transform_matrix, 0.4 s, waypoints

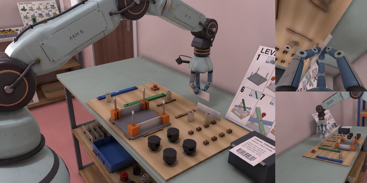R 622 -158 86, 0 0 -100, 96 -29 0, 2, tips 0 -10 147, 6 5 146, -6 5 146. Base. Camera -223 -582 517, 67 60 -42, 66 -75 -3
matrix: 0.293 0.956 0.004 0.622 0.956 -0.293 0.002 -0.158 0.003 0.004 -1.000 0.086; gripper: 0.002; thumb: 0.000 -0.010 0.147; index: 0.006 0.005 0.146; middle: -0.006 0.005 0.146
base: 0.000 0.000 0.000

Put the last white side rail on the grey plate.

matrix: 0.287 0.957 -0.032 0.500 0.958 -0.287 0.005 -0.088 -0.004 -0.032 -0.999 0.166; gripper: 0.000; thumb: 0.000 -0.002 0.143; index: -0.001 0.000 0.142; middle: 0.000 -0.001 0.142
